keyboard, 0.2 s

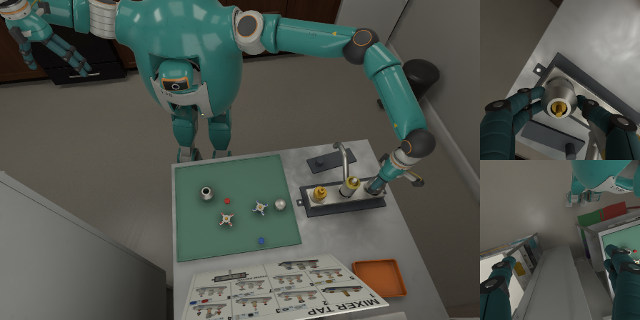R -484 489 572, 0 100 0, 99 0 -13, 126, tips 0 -75 146, 12 74 147, -12 74 147. L 428 795 372, 0 100 1, -76 0 -66, 42, tips 0 30 145, 12 -29 146, -12 -29 146. Base. Camera 877, -1 86 50, 100 1 0

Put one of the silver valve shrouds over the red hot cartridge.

L> f5 x15
